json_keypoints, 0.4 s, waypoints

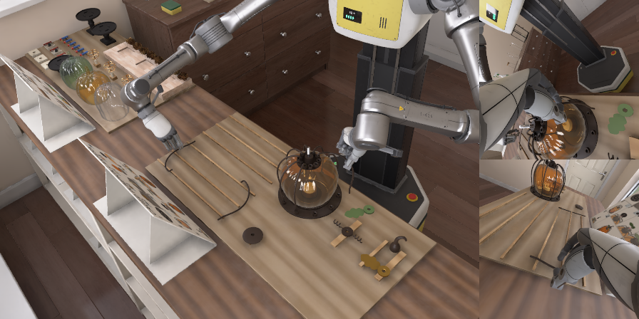R 645 -419 822, -24 7 -97, 28 96 0, 8, tips 17 33 122, 19 68 124, 7 47 80, -11 44 71. L 512 166 945, 18 -26 -95, 86 50 3, 0, tips 19 -43 122, 19 -59 123, 7 -47 73, -11 -39 66. Base. Camera 1386 620 1903, -51 -51 -69, -63 77 -10
{"right": {"points": [673.2, -427.6, 938.6, 641.0, -432.6, 822.2, 648.9, -405.6, 822.3], "thumb": [16.8, 33.4, 122.3], "index": [18.6, 68.2, 124.3], "middle": [6.9, 47.3, 79.7], "ring": [-11.1, 43.8, 71.5]}, "left": {"points": [490.7, 197.0, 1059.5, 520.8, 171.3, 945.7, 503.5, 161.2, 945.2], "thumb": [18.5, -43.4, 121.8], "index": [19.3, -59.3, 123.2], "middle": [7.1, -47.0, 72.5], "ring": [-10.9, -39.3, 66.1]}, "base": [0.0, 0.0, 0.000]}

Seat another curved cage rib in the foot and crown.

{"right": {"points": [668.8, -426.3, 917.9, 636.6, -431.3, 801.6, 644.5, -404.4, 801.6], "thumb": [17.2, 33.9, 122.3], "index": [18.6, 68.1, 124.2], "middle": [6.9, 47.1, 79.0], "ring": [-11.1, 43.8, 71.6]}, "left": {"points": [508.0, 177.1, 1051.8, 534.7, 147.4, 938.2, 517.1, 137.4, 938.5], "thumb": [19.2, -53.2, 117.6], "index": [21.2, -49.4, 118.0], "middle": [7.0, -47.0, 72.9]}, "base": [-0.2, -0.2, 0.000]}
